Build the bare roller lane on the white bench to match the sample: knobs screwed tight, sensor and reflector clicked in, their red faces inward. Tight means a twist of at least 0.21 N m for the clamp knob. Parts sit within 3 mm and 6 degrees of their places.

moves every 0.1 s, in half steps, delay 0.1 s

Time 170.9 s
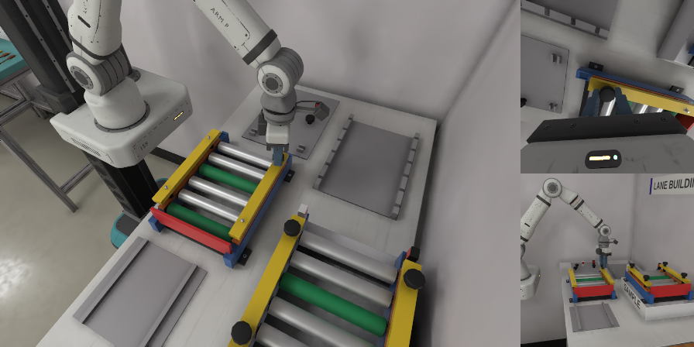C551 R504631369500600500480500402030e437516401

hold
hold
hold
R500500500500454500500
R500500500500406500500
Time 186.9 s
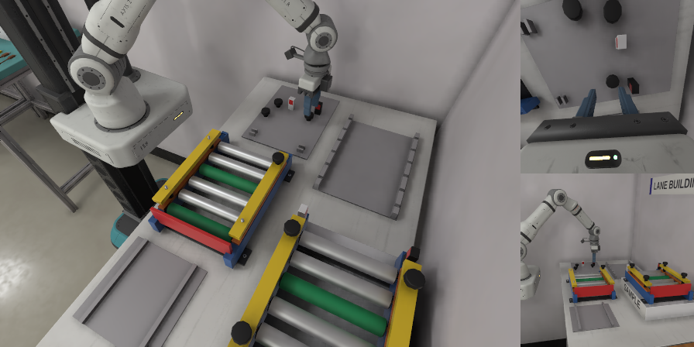C551 R531643429500600500555500584041e457528427

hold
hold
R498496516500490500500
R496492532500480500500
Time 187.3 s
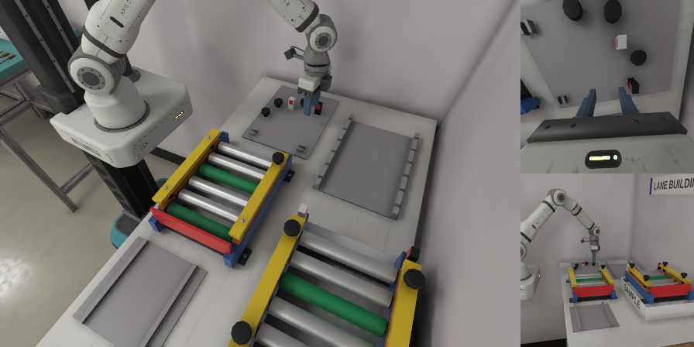C551 R531643429500600500555500584041e457528427

R494486551500470500500
R494484558500466500500
R493488562502462501500
R494496561502462501500
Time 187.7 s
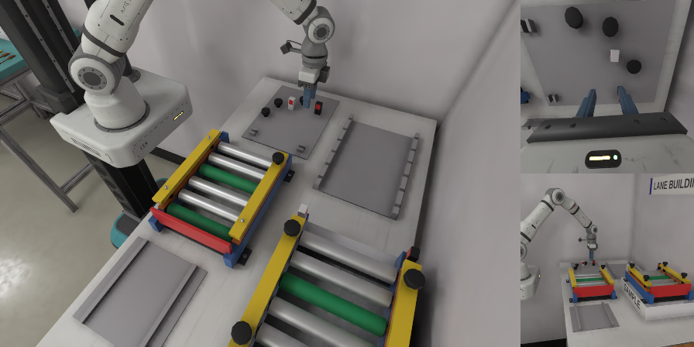C551 R530640439500600500536500593041e455527432

R493510545500468500500
R497520528500478500500
R497518510500488500500
hold
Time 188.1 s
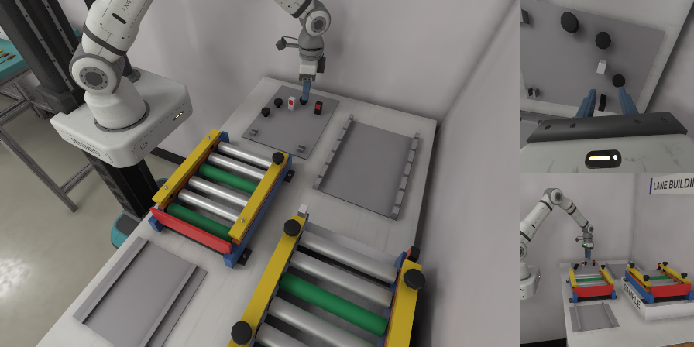C551 R529642447500600500518500598041e456527435

hold
hold
hold
R500498507500494500500
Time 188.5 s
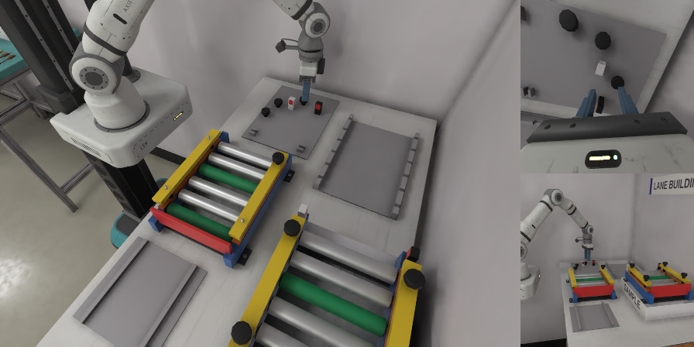C551 R529643447500600500516500599041e456528436

R498496516500486500500
R497496523500478500500
R498496526500476500500
R499500522500478500500
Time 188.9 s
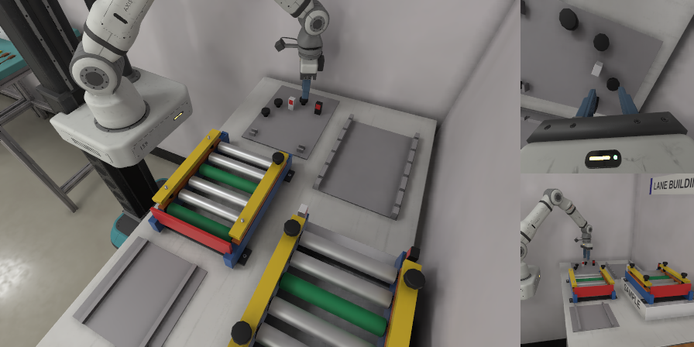C551 R529642451500600500503500600041e456528437

R498504516500484500500
R500504507500490500500
hold
hold
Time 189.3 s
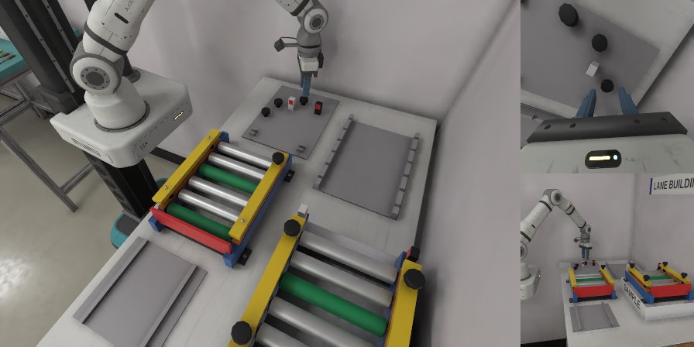C551 R529643453500600500495500600041e456528439

hold
R498524499
R498544499
R500548500
R502532501
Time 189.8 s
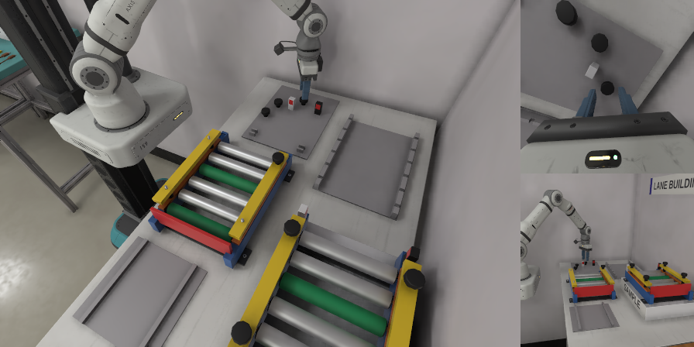C551 R529648453500600500495500600041e459531439

R499518502
R497512500
R500508500
hold
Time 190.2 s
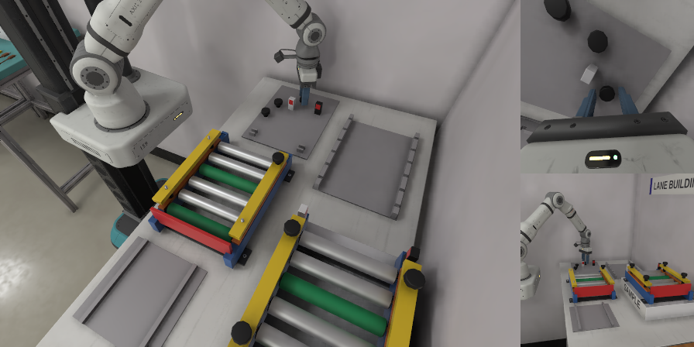C551 R528652453500600500495500600041e460532439

hold
R500498500500500500460
hold
hold
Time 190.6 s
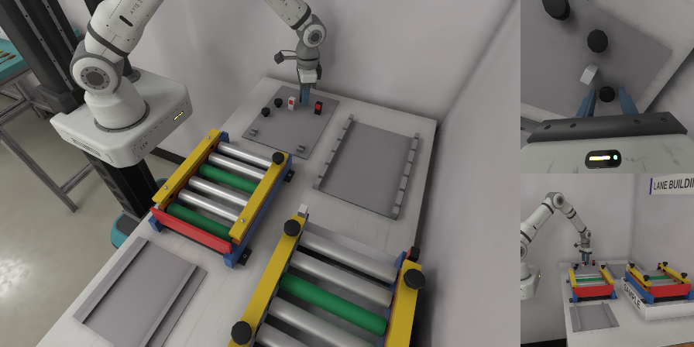C551 R529652453500600500495500600034e460533439

hold
hold
hold
R500474500
R498446496500498500500
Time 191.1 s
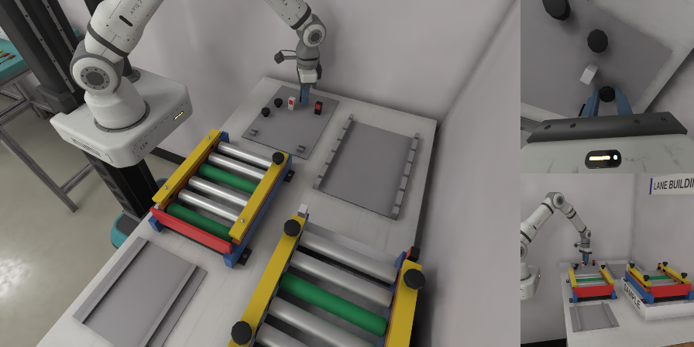C551 R529651453500600500495500600028e459532439

R491418478500486500500
R482412454502474501500
R474424425502466501500
R467444405500462500500
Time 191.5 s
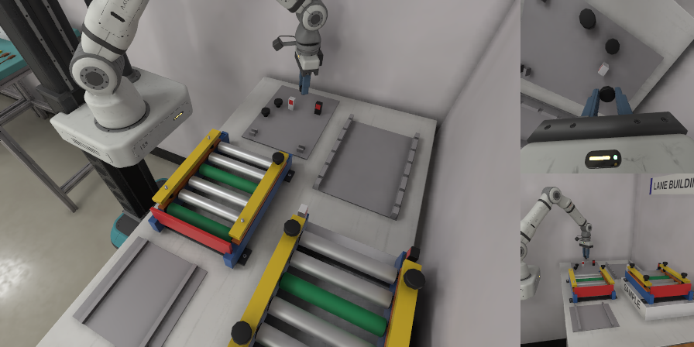C551 R526635445500600501481499598028e451523434

R461464393500460500500
R459474389500460500500
R457480387499460502500
R459480389497460500500
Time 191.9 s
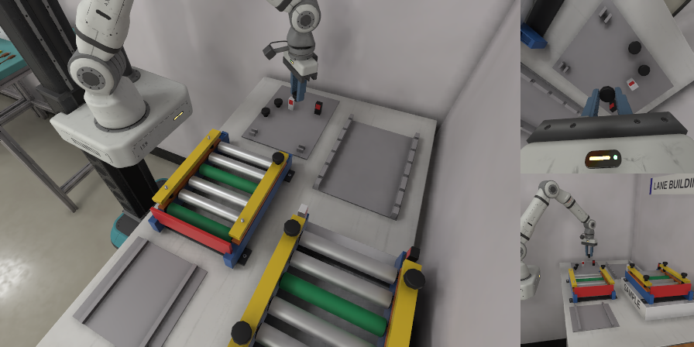C551 R518629423500600501454499589028e442516424

R459478389497460500500
R460478387500460500500
R460478387500460500500
R459480389500460500500
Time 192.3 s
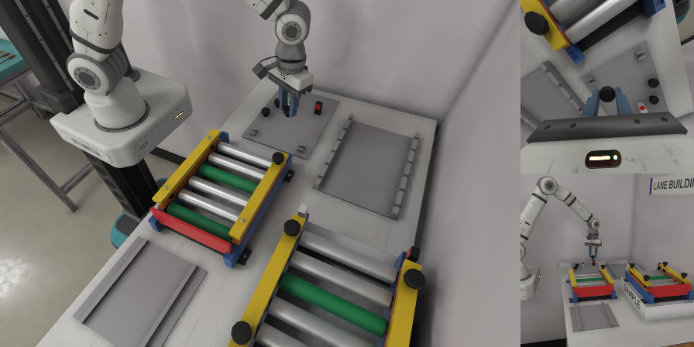C551 R510625401500600501432500573028e435512415

R459478389499460502500
R460478387499460502500
R460478387498460499500
R460480387498460499500
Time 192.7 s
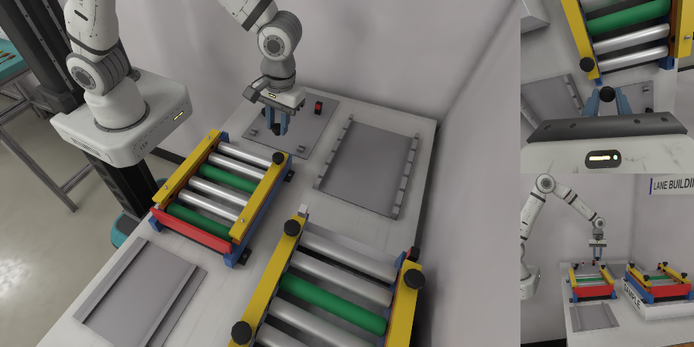C551 R502621378500600501414500551028e430511407

R459478389498460499500
R460480387499460502500
R460480387499460502500
R460480387500460500500
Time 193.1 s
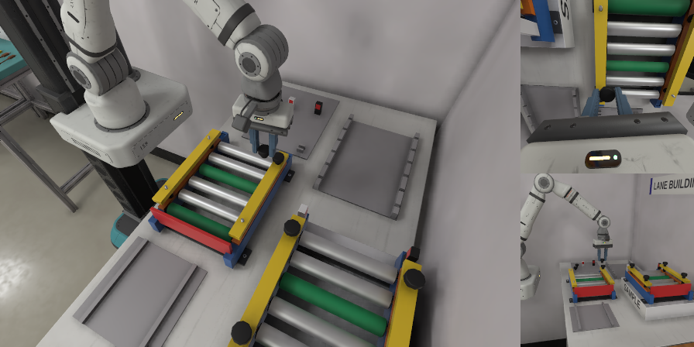C551 R494617356500600500403500526028e426511399

R459486389500460500500
R459498389498460499500
R465528401497462500500
R470556420500464500500
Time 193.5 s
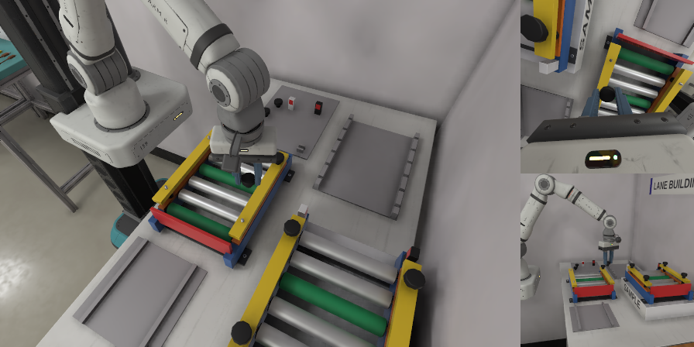C551 R486616334500600500400500499028e425514389

R482568451500472500500
R491560478498480499500
R498536496497490500500
hold
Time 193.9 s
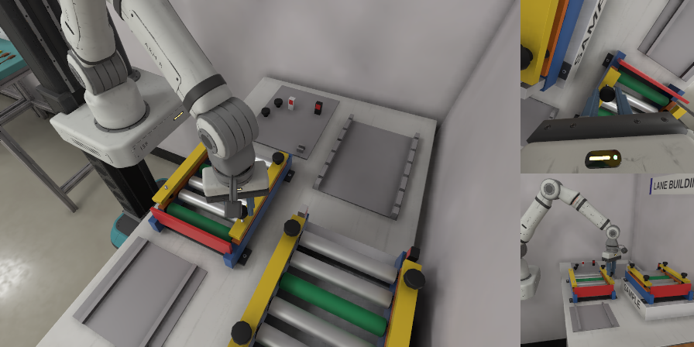C551 R483628327500600500401500484028e428519382

R502500501500500500500
hold
hold
hold
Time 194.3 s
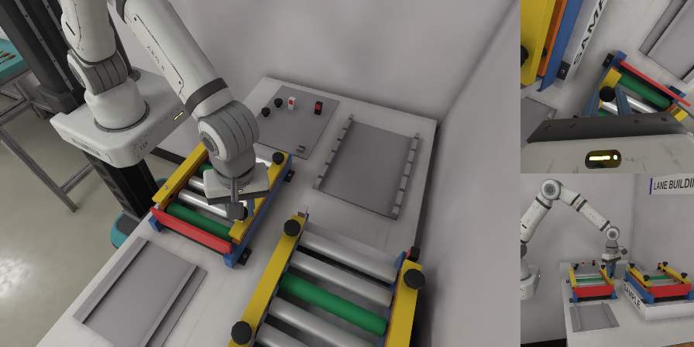C551 R483628327500600500401500484028e428519382

R501502498
R501506498
R500512500
R500516500
hold
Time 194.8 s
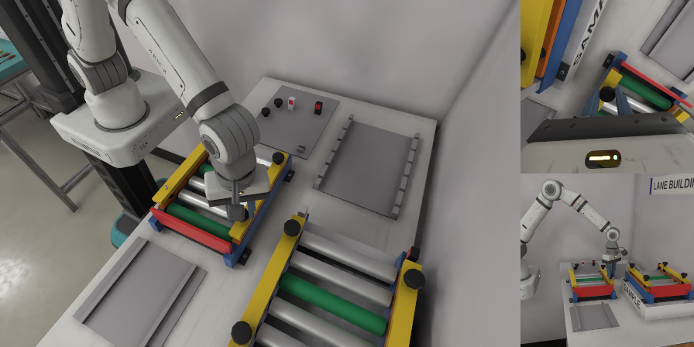C551 R483630327500600500401500484028e429519382

hold
R499504502
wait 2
R499504502500542500500
R499504502500586500500
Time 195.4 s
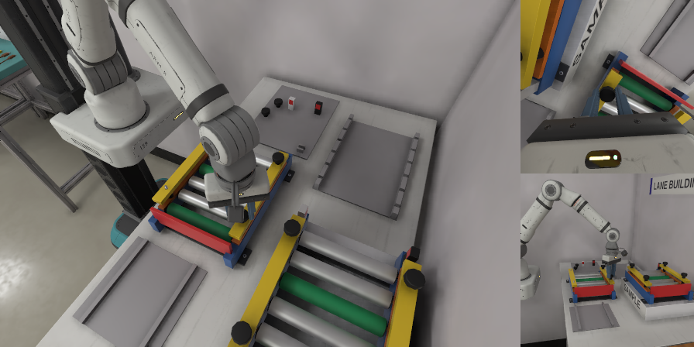C551 R483630327500600500401500485028e429519382

R499504502500612500500
R500504500500614500500
R502504501500614500500
R502504501502614501500
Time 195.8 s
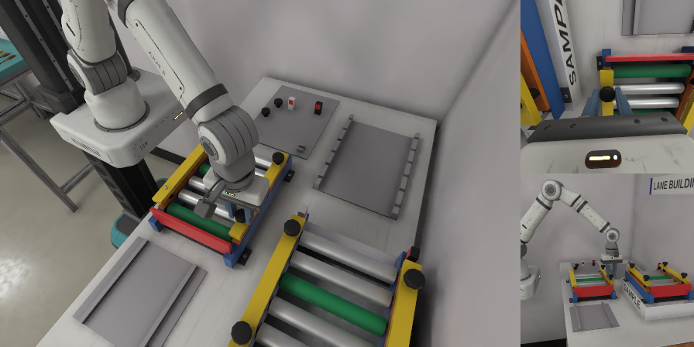C551 R483630327500600500417500556028e429519382

R502504501502614501500
R502504501500614500500
R503504500502614501500
R503504500502614501500
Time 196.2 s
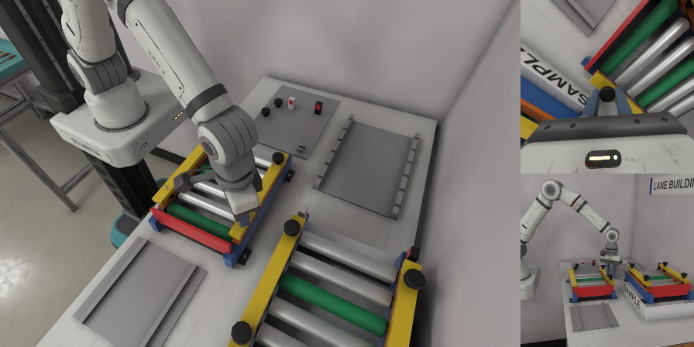C551 R483630327500600500470500595028e429519382

R503504500500614500500
R501504498500614500500
R501504498500614500500
R502504497500614500500
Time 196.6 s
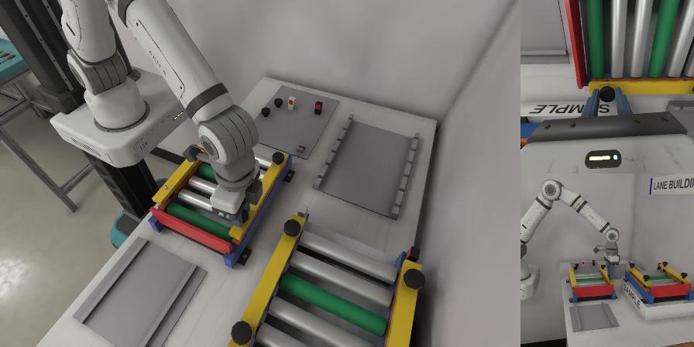C551 R483630327500600500546500589028e429519382

R502504497500614500500
R502502497500614500500
R501502496500614500500
R501502496499614502500
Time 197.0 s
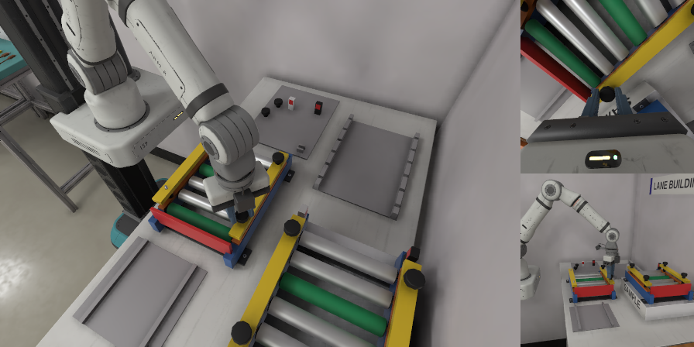C551 R483631328500600500595500531028e429519382

R501502496499614502500
R500502497499614502500
R500502497499614502500
R498502496499614502500
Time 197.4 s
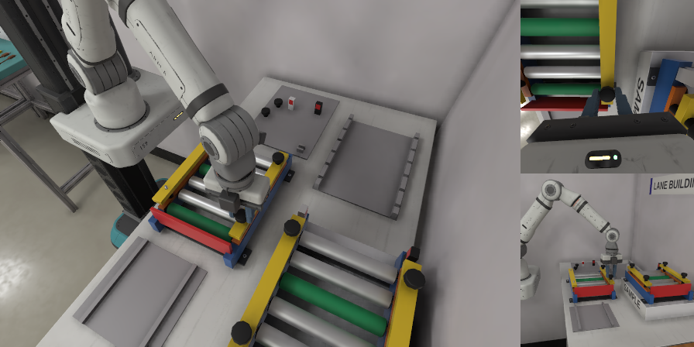C551 R484631328501600500585500447028e429519382

R498502496500614503500
R498502496500614503500
R497502498500614503500
R497502498500614503500
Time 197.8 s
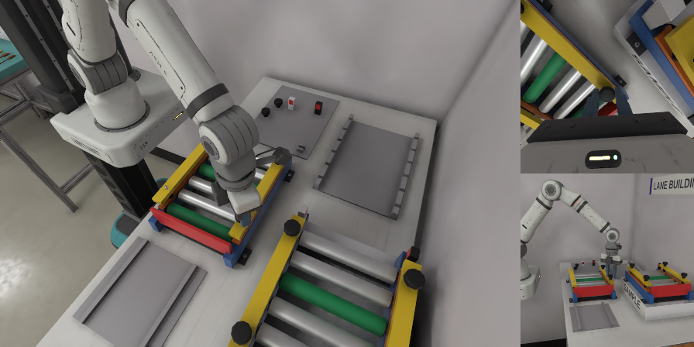C551 R484631327501600500523500403028e429519382

R498502499502614501500
R498502499502608501510
R497502500502572501509
R498502503
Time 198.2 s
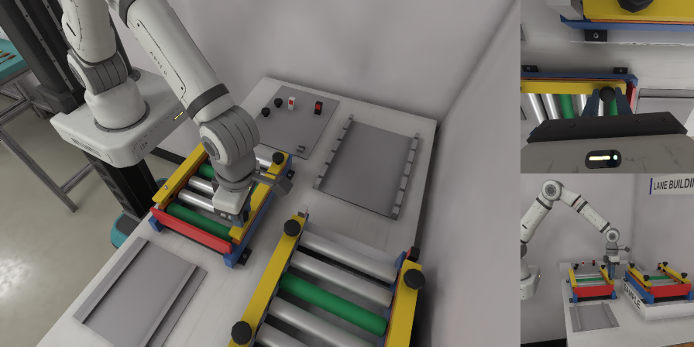C551 R484631327500600500451500413028e429520382

R498502503500506500500
hold
R500498500
hold
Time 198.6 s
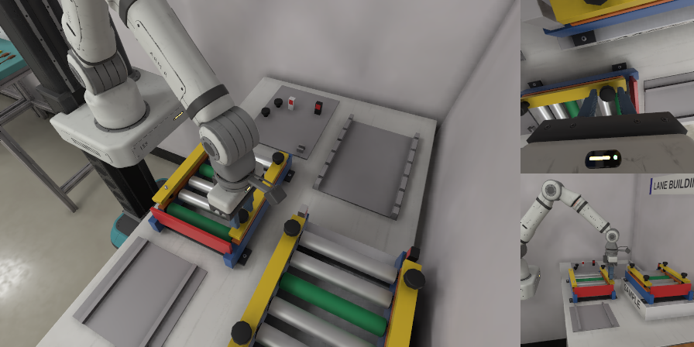C551 R483631328500600500446500416037e429519382

hold
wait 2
R500500500500454500500
R500500500500406500500
R500500500500380500500
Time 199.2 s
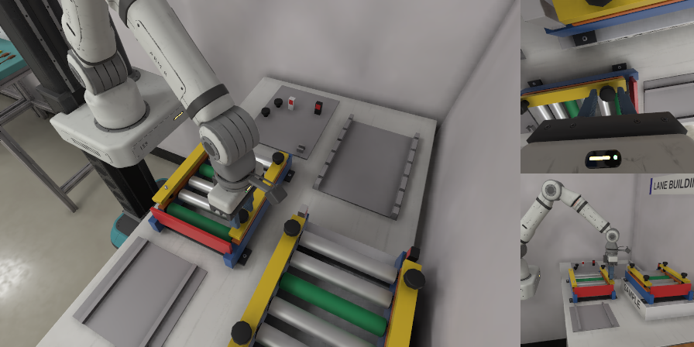C551 R483631327500600500454500411037e429519382

R500500500500380500500
R500500500500380500500
R499500502500378500500
R499500502501378498500
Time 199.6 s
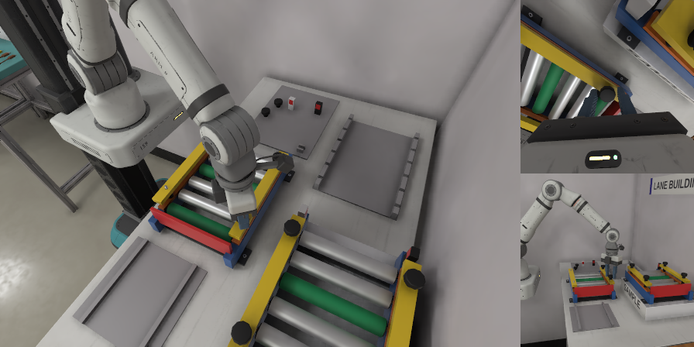C551 R483631327500600500544500410037e429519382

R500500500503378500500
R500500500500380500500
R500500500500380500500
R500498500500380500500
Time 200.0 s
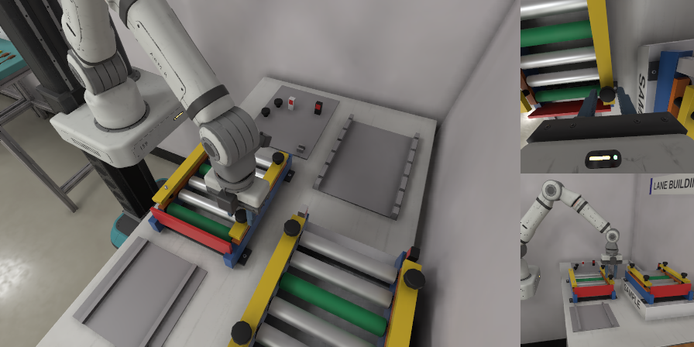C551 R483631327500600500596500472037e429519382

R498498499500378500500
R500500500500378500500
R499500502500378500500
R500500500500380500500
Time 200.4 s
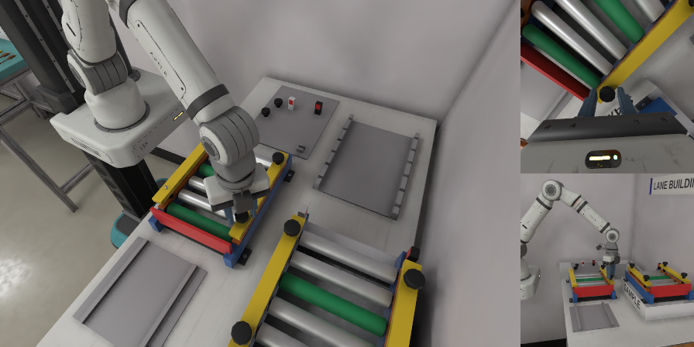C551 R483631327500600500590500544037e429519382

R500500500500380500500
R500500500500380500500
R500500500500378500500
R500498500500378500500
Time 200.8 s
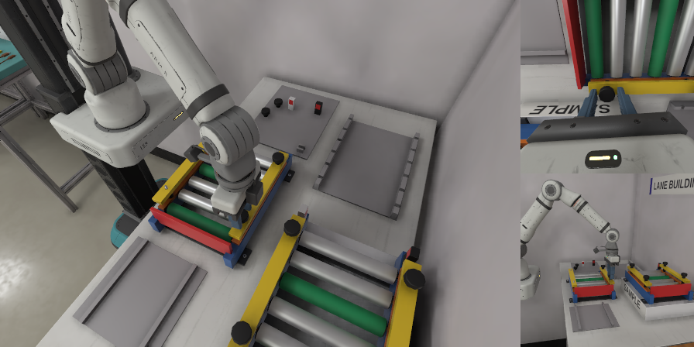C551 R483631327500600500528500596037e429519382

R500498500502378501500
R500500500500380500500
R500500500501380498500
R500500500501380498500
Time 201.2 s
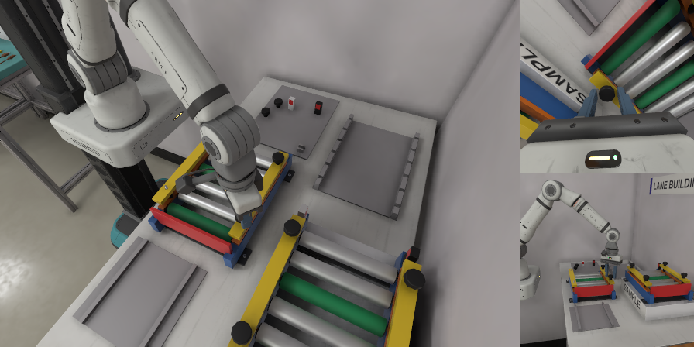C551 R483631327500600500439500579037e429520382

R500498500500378500500
R500500500500378500500
R499500502500378500500
R497500500500380500500
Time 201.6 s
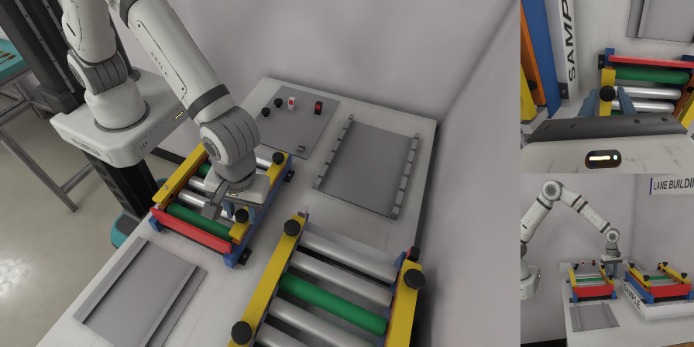C551 R483631327500600500402500518037e429520382

R500500500500388500500
R500500500501426498500
R500500500501468498500
hold
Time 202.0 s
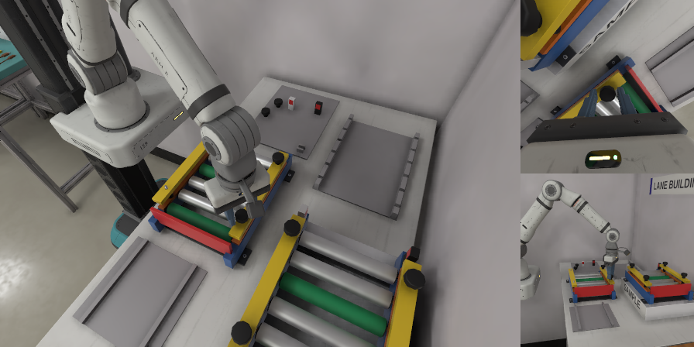C551 R483631327500600500415500447037e429520382

R500498500500500500463
hold
hold
hold
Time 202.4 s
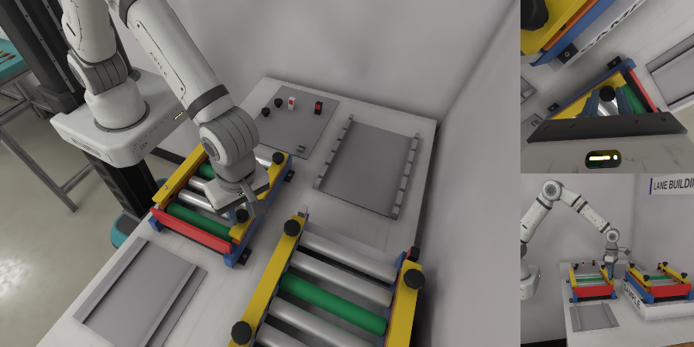C551 R483631327500600500416500446028e429520382

R500500500500508500500
R500500500500546500500
R500500500499590502500
R500500500499616502500
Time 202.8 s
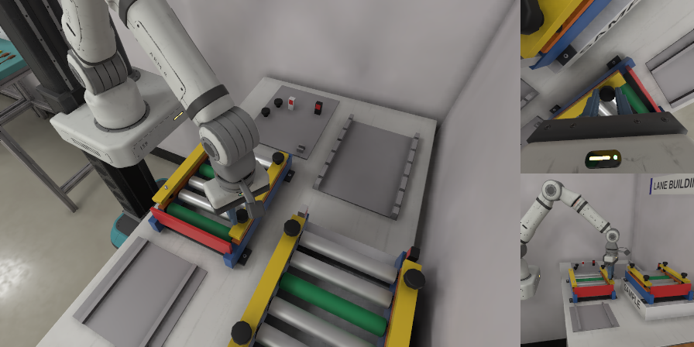C551 R483631327500600500410500456028e429520382

R500500500499620502500
R500500500499620502500
R500500500499622502500
R500500500499622502500
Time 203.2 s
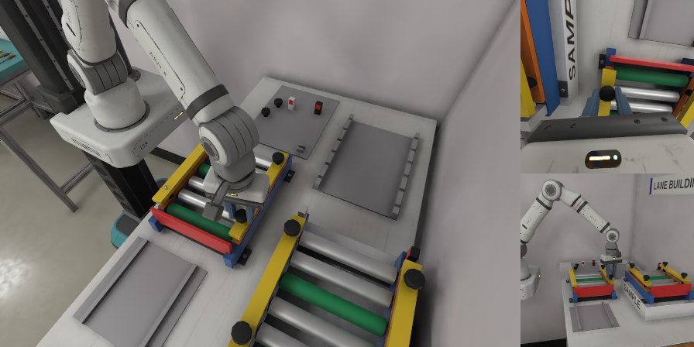C551 R483631327500600500410500544027e429519382

R499500502500622503500
R499500502502620501500
R499500502500620500500
R499500502502622501500
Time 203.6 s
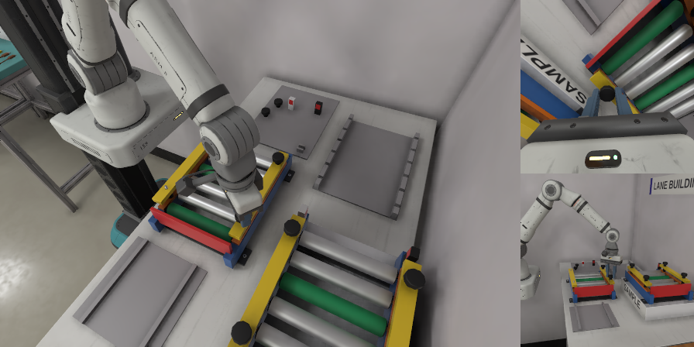C551 R483631327500600500463500593027e429519382

R499500502502622501500
R499500502500622500500
R499500502500620500500
R499500502502622501500
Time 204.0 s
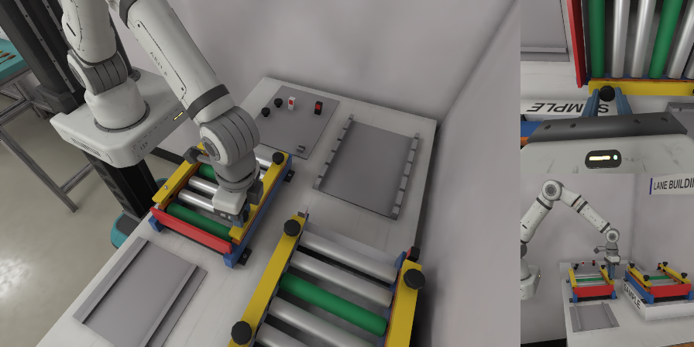C551 R483631327500600500553500585028e429519382

R499500502502622501500
R499498502500622500500
R499498502500620500500
R499498502500620500500
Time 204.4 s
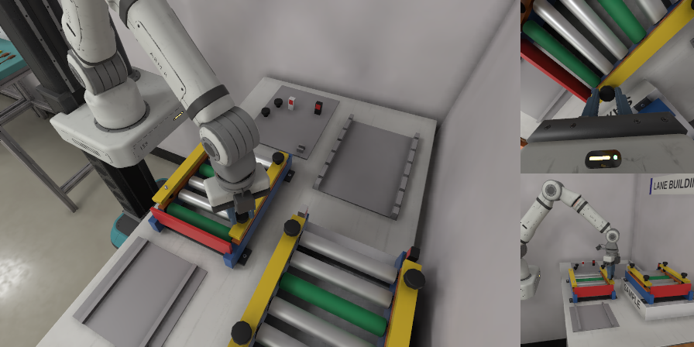C551 R483631327500600500598500518028e429519382

R500498503502622501500
R500498503502622501500
R500498503500622500500
R500498503500620500500
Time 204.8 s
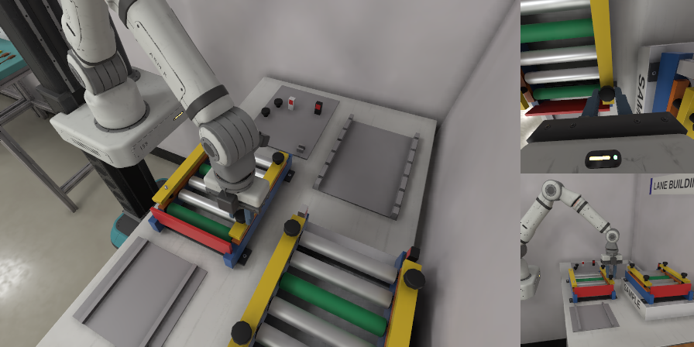C551 R483631327500600500579500439028e429519382

R500498503502622501500
R500498503502622501500
R500498503502622501500
R500498503502620501500
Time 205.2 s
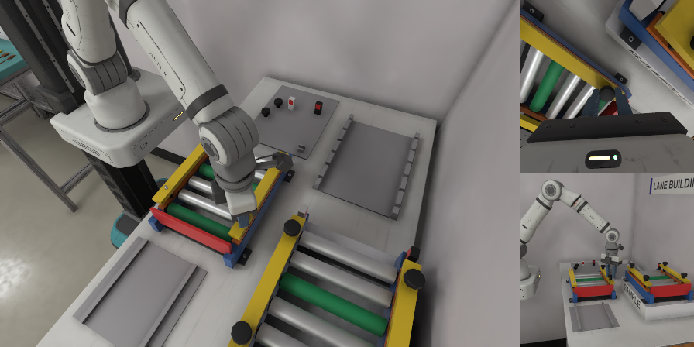C551 R483631327500600500508500400028e429519382

R502498501500614500510
R502498501500574500500
R502498501500532500500
hold
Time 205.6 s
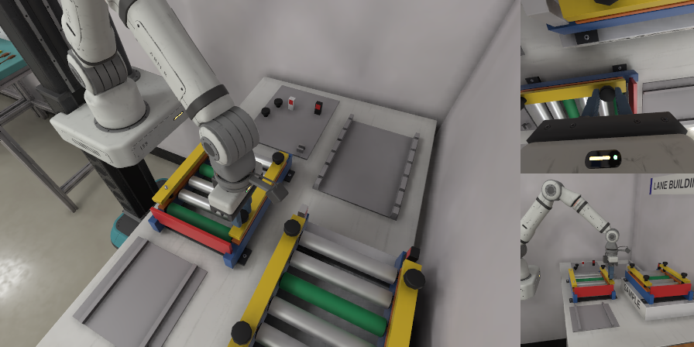C551 R483631327500600500447500415032e429519382

hold
hold
hold
hold
R498500499500454500500
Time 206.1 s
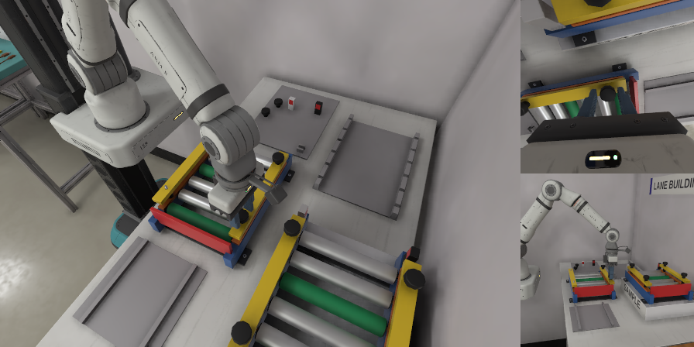C551 R483631327500600500446500416038e429519382

R498500499500406500500
R500500500500380500500
R499500502500380500500
R499500502500380500500
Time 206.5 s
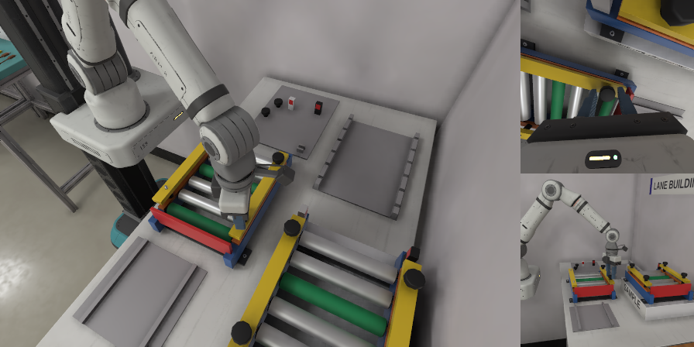C551 R483631327500600500514500401038e429519382

R500498500502378501500
R500498500502378501500
R500500500501380498500
R500500500501380498500
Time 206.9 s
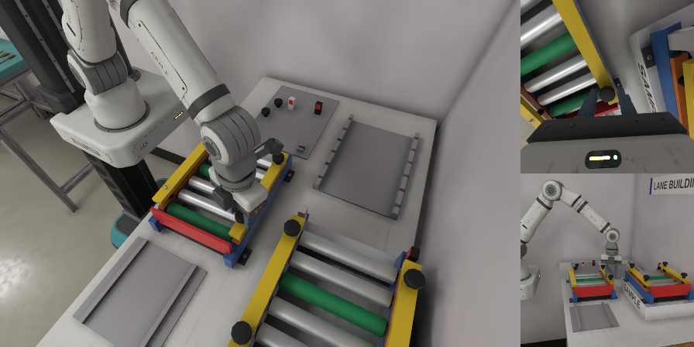C551 R483631327500600500583500444038e429519382

R500498500501378498500
R500500500500378500500
R500500500500380500500
R500500500500380500500
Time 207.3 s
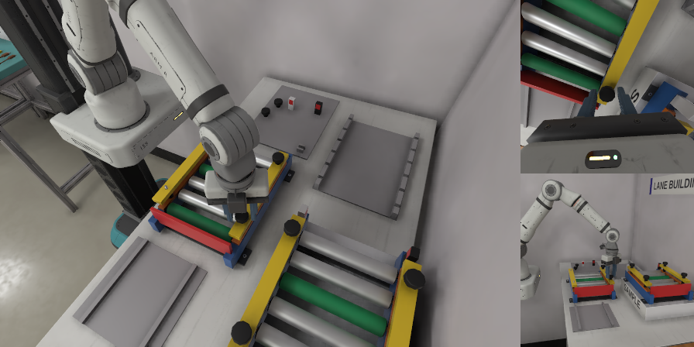C551 R483631327500600500597500524038e429519382

R500500500500378500500
R500500500500378500500
R499498502500378500500
R500498500500380500500
